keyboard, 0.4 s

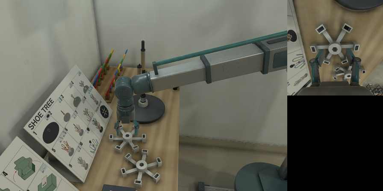R -74 695 694, 0 100 0, 100 0 2, 64. Base. Camera 749, 0 59 81, 100 1 0

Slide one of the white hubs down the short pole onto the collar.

> a1 f20 j1
